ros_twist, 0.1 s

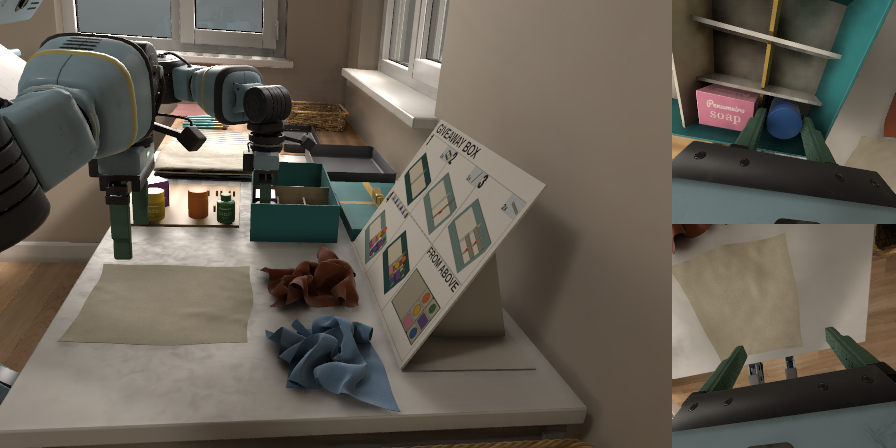R 402 -158 150, 0 0 -100, 0 -100 0, 110. L 587 215 57, 0 0 -100, -2 -100 0, 49. Base. Camera 552 -887 444, 15 92 -35, 99 -14 7

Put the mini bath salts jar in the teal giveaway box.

right_twist: {linear: {x: 0.000, y: 0.000, z: 0.000}, angular: {x: 0.00, y: 0.00, z: 0.00}}
right_gripper: {position: 0.110}
left_twist: {linear: {x: 0.000, y: 0.000, z: 0.020}, angular: {x: 0.00, y: 0.00, z: 0.00}}
left_gripper: {position: 0.058}
cmd_vel: {linear: {x: 0.000, y: 0.000}, angular: {z: 0.00}}
